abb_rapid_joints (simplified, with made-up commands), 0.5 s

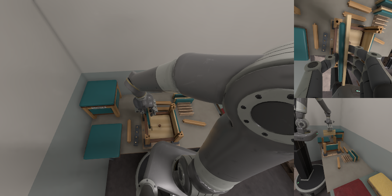R joints -19 7 38 126 -35 64 113, 314 279 364, 9 -17 -98, 45 -87 19, 18, tips 0 -23 175, 30 19 178, 0 19 178, -30 19 178. Torso joints 863. Base. Head 19 55. Camera 8 180 962, 55 18 -81, 32 -95 0
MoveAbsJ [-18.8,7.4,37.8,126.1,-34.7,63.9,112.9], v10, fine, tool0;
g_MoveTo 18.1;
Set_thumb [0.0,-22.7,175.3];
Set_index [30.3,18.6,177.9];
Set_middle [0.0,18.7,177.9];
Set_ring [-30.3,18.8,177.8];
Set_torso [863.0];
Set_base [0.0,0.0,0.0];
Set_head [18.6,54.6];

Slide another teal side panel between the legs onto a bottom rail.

MoveAbsJ [-22.4,12.1,37.7,126.9,-36.5,60.2,124.6], v80, fine, tool0;
g_MoveTo 3.2;
Set_thumb [0.0,-0.7,166.3];
Set_index [30.3,6.0,173.2];
Set_middle [0.0,5.9,173.1];
Set_ring [-30.3,7.0,173.7];
